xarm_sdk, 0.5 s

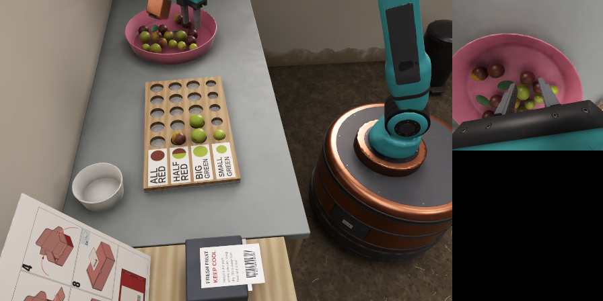R 812 -215 67, 0 0 -100, -74 67 0, 44. Camera 703 902 721, -1 -64 -77, -100 1 0
arm.set_servo_cartesian([812.2, -214.6, 67.4, 179.9, -0.2, -131.9])
arm.set_gripper_position(338)

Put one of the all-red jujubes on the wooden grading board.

arm.set_servo_cartesian([812.7, -213.6, 29.0, 179.9, -0.2, -131.9])
